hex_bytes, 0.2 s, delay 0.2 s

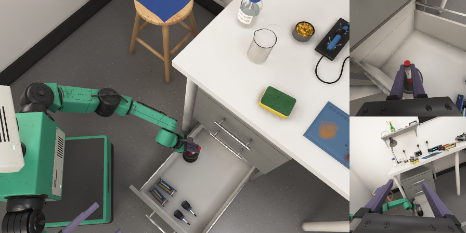R -165 774 16, 72 7 69, 60 43 -67, 80. L 117 1378 357, 66 75 -2, -3 0 -100, 15. Camera 1586, 1 93 36, 100 -1 0

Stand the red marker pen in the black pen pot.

8008008008008008000007F680180C800800800FFF
